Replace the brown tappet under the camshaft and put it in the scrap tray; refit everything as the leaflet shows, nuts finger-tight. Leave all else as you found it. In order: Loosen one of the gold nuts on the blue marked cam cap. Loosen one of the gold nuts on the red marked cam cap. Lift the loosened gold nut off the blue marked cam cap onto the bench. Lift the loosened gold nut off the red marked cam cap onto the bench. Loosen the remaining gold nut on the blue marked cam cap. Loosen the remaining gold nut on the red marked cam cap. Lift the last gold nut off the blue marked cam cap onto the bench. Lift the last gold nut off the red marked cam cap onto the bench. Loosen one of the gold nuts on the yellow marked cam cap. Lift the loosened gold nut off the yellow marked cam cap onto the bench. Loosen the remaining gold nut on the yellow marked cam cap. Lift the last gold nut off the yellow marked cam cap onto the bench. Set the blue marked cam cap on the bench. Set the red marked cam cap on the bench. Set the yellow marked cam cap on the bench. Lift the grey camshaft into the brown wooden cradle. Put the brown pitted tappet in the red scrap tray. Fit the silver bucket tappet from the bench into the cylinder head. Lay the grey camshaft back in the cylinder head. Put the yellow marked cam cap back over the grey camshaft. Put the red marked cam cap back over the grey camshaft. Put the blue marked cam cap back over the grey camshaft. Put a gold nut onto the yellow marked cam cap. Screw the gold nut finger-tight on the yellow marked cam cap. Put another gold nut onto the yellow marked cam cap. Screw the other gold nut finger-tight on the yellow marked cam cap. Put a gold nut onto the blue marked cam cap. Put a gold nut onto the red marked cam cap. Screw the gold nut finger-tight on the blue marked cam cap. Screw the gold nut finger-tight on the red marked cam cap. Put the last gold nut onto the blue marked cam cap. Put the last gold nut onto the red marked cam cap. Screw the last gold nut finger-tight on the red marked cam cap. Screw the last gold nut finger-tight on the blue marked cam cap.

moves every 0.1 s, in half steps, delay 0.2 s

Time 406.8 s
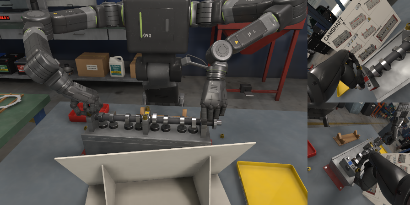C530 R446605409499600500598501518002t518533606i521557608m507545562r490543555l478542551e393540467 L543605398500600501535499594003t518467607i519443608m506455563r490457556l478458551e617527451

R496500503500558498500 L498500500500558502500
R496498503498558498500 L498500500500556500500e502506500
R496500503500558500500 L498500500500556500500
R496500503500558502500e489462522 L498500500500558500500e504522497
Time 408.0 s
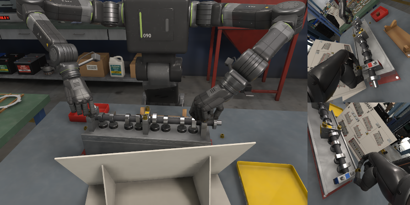C530 R444605409500600500550500413002t518534606i521557608m507545562r490543555l478542551e383525482 L542606397499600500600501500003t518467607i519443608m506455563r490457556l478458551e616536450

R499500506500596500500 L497498505500596500500
R499500506500608502500 L497498505500608500500e410512446
R501500506500618502500 L499500506500618498500
R501500506500622502500t502507497e569510416 L499500506500622498500e397498456
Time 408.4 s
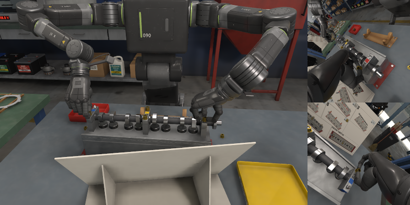C530 R444605410501600501494501400002t518534606i521557608m507545562r490543555l478542551e383533480 L541606398499600500583501445003t518467607i519443608m506455563r490457556l478458551e606540442

R501500506500624500500 L499500506500622498500
R503500506502624502500e578518425 L501498506500624498500
R503500506502624502500e585508430 L501498506499624496500
R505500503504622501500e588478437 L503498506499624496500
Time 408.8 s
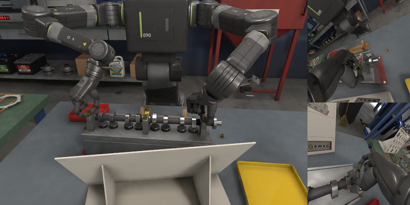C530 R444605411501600499422500437002t519533607i521556608m507545562r490543555l478542551e394536466 L541606399499600500516500401003t518467607i519443608m506455563r490457556l478458551e588540433

R505498503502606502500 L503498504499606496500
R502498502502564500500e547474473 L500498502500564498500
R500498502502524500500 L500498502498524498500
hold
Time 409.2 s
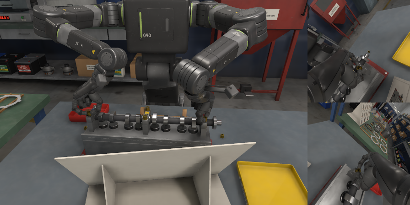C530 R444606411500600499400500507002t519533607i521557608m507545562r490543555l478542551e409535455 L542606399499600501444500417003t518467607i519443608m506455563r490457556l478458551e578538430

hold
R500500500502498500500t502506497 L500498500500496498500t499495497
R500500500502490500500t501503499i500497499 L500498498500490498500t500498499i500504498
R500500500502472498500t500499500i500501500 L500498498500472498500t500501500i500499500
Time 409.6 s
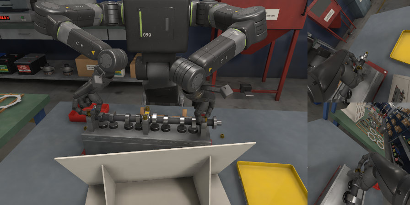C530 R444605411500600500401500512002t519533607i521556608m507545562r490543555l478542551e412532453 L542606399500600500440500420003t518467607i519443608m506455563r490457556l478458551e577537430

R500500498502450498500 L498498498498450500500
R498500498502418500500t500498500i500502500 L498500498498418500500t500502500i500498500e521510503
R498498500500394500500t500497500i500502500e443474542 L498498498500394500500t500503500
R498498502500382500500t500495500i500504500 L500498500500382500500t500505500i500496499m500500501
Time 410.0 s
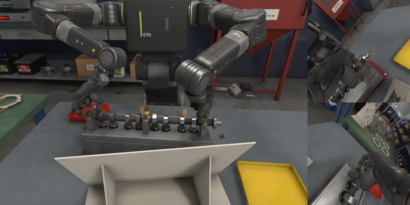C530 R444606410500600500401500488004t519532607i521558608m507545562r490543555l478542551e410531455 L541606399500600500461500408005t518468607i519441609m506455563r490457556l478458551e578539430

R498496502500378500500t500495500e424478567 L500496500500380502500t500502500i499495499m500501505r500501502l500501501e578508526
R498496502500378500500t500497500i500503500m500500501r500499501l500500501 L502498500500380500500i499495499m500501506r500502506l501502505
R500496500500378498500t499502500i498503500m500499505r500498504l500498504e426492581 L502496498500380500500i499498500m500500506r500502505l500502504e595496542
R500498500500380498500m500498507l500499503 L502498500500380500500m500500506r500502507l501501506
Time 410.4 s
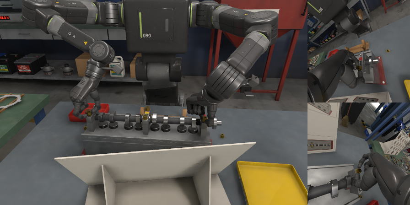C530 R444606410500600501440501420012t519527607i521562608m507545562r490543555l478542551e398527464 L541606398500600500539500408011t518472607i518437608m506455565r490458557l478459551e588541433

R500498500500384498500m499499508r500498506l501499504e456484563 L502496500498384502500t499499500m500501505
R500496500498406498500i498500500m499500506r500500504 L502498502498406502500m500501504r500500504l501501504
R500494498498428498500m500500505r500500503l501498504e495472519 L502498502498428502500r500500502l500500502e554486539
R500498498500444498500m500500503r500500502 L502498502498444502500
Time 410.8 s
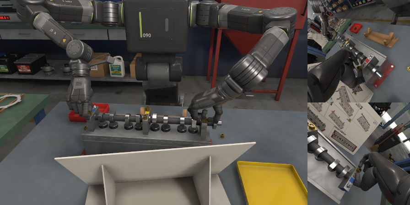C530 R444606410499600502515502401010t518529607i519564608m506543570r490541561l478541555e385525478 L541606397501600501593499464010t518471607i518435608m506456573r490460564l479460558e607540442

R500498498500450498500r500500502l501499503 L502498502498450500500r500500501
R500498498498450500500r500500502e496506503 L502498502500450500500
R500496500498448500500r500500502 L502498502500448500500
R500498502500446500500l500500501e490524503 L502498502500446500500e519468520
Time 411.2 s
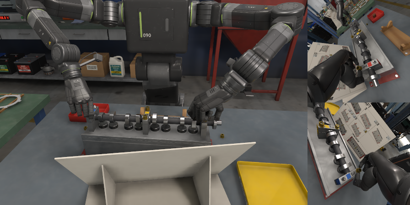C530 R444606410500600501552501415009t518529607i517564608m506543574r490541564l479539558e385520481 L542606397500600500600500502009t517470607i518435608m506456574r490460566l478461559e616537449

R500498502500446500500e490548499 L503498504498446500500
R502498502500446500500 L500496502498446500500e501448510
R500500502500444500500 L500498502500446500500
R502496502500442498500 L500496502500444500500e494464503
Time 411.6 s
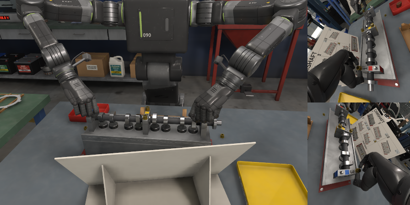C530 R445606409499600500579501438009t518530607i517564608m506543574r490541566l479539560e384525481 L542606397500600500592500538009t517470607i518435608m506456574r490460566l478461559e619532453

R504496501500442498500 L501498504502444500500e503488506
R504498501500442498500 L503498504500444500500e509518505
R502500502500436500500 L503500504500436500500e508540501
R502498502498424500500e538516452 L502498502500422500500e503554494
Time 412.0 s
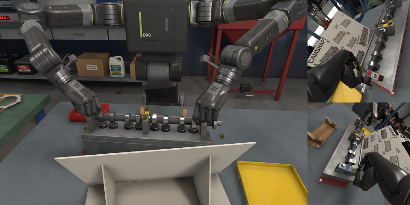C530 R445605409500600500596500473009t518530607i517564608m506543574r490541566l479539560e384534478 L542606398500600501572499569009t517470607i518435608m506456574r490460566l478461559e619525454

R503498504498412500500 L502498502498410500500
R502496502500398500500 L502494502498398500500
R503500504500388502500e582512422 L500496502498388500500
R503500504500380502500 L498498502500378498500
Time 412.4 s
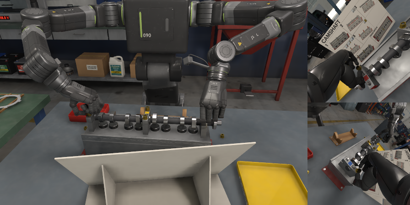C530 R445605409500600499597500526009t518530607i517564608m506543574r490541566l479539560e391538469 L543606398500600501526500597009t517470607i518435608m506456574r490460566l478461559e620533453

R501498506500378502500e588498437 L499498504500376498500e404506432
R501498506500378502500 L499498506502376498500
R499496506498378502500e571486460 L499496506502378498500e404512447
R499498506498378502500 L497500508502378498500e403496457
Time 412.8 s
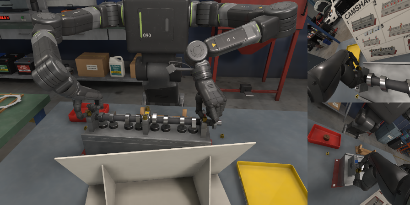C530 R446606410501600500547500588009t518530607i517564608m506543574r490541566l479539560e407541456 L543606398499600500447500585009t517470607i518435608m506456574r490460566l478461559e606536442

R497498505498382502500 L497498508502382498500e402464465
R496498503501414504500 L497496506502416498500e428460478
L498494502502460498500
R498498502500490502500
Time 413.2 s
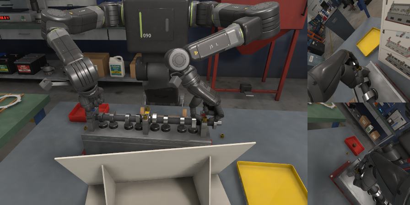C530 R446605411502600500469501595009t518530607i517564608m506543574r490541566l479539560e417537450 L543606399500600499402500521009t517470607i518435608m506456574r490460566l478461559e588534433

R500496502 L500498502500498500500
R500496502498500500500
R500498502
hold
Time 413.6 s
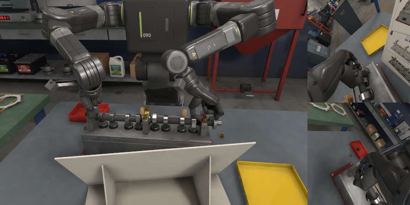C530 R445605411500600500460500592009t518530607i517564608m506543574r490541566l479539560e419536450 L543605399500600500401500512009t517470607i518435608m506456574r490460566l478461559e584532432

hold
Rt500502500i501498500 Lt500499500i500502500
Rt500505500i501494500 Lt500495500i500505500
hold
Ri500494500 L500496502i500505500
Rt500497499i501494499 Lt500502500i500505500
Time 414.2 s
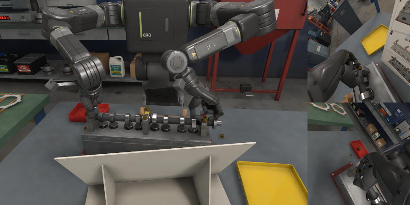C530 R445605411500600500461500592007t518531607i518562608m506543574r490541566l479539560e419536450 L542606399500600500401500512007t517469607i518437608m507456574r490460566l478461559e584532432

Rt500498499i500498499 Li501505500
Rt500502498i501496497m500500499r500500499l500500499 Lt501500498i501502498
Rt501506497i501494496m500500497r500500497l501500497 Lt501496497i501504496m500500498r500500497l500500498
R500498500500502500500t500507497i501493496 L498498502500502500500t501493496i501506495m500500497l501500497
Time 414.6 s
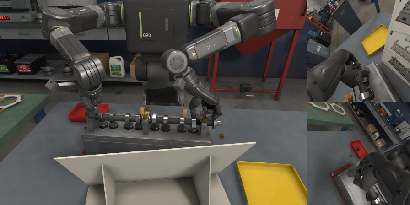C530 R445605411500600500461500592004t518531606i519557609m506543574r490541566l479539560e419536450 L543605399500600500401500512004t517468607i518442609m507456574r490460566l478461559e584532432

R500498500500520500500t500507497i501491495m500500497r500500497 L500498500500520500500r500500497
R500498500500546500500m500500497r500500497l501501497 L500498500500546500500t500493498i501508497m500500497r500500497l501499498
R500498500500578500500m500500497 L502498500500578500500t500494498m500500497r500500497l501500498e543478516
R502498498500604500500i502491495m500500497r500500497 L502498498500602500500m500500497l500500498
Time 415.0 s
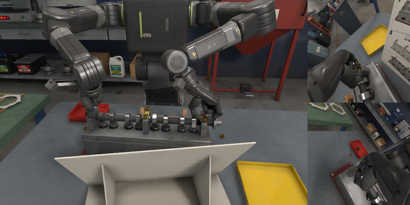C530 R445605411500600500464500593002t518534606i518558608m506544571r490540563l479539557e419537450 L543606399500600500401500516002t518466605i518442607m507456571r490460563l479461557e584531432

R500498498500618500500m500500497r500501497l500500498e449514525 L502498498500618500500m500500497r500500497l500500498e579476534
R500498498498622500500 L500498498500620500500
R500498498498622500500m500500497r500501497l500500498e422498549 L500498498500620502500t501493497m500500497r500499497l500499498e592490554
R498498498500622498500 L500500498500622502500
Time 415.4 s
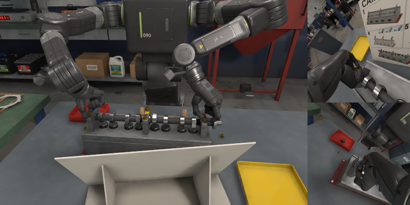C530 R446605410500600500528500596002t518534606i519558608m506544567r490541559l479540554e413540452 L543605398500600500431500572002t517466606i518442608m507456568r490460560l479460554e595527437

R496498499500620498500e415492570 L498500498500620500500m500500497l500499498e583496561
R496498499500618498500m500501498r500501499l500501499 L498500500500618500500m500499498r499499498e560486552
R496498501498598498500 L498500500500598500500e531474534
R496498501498576498500 L498500500500574502500
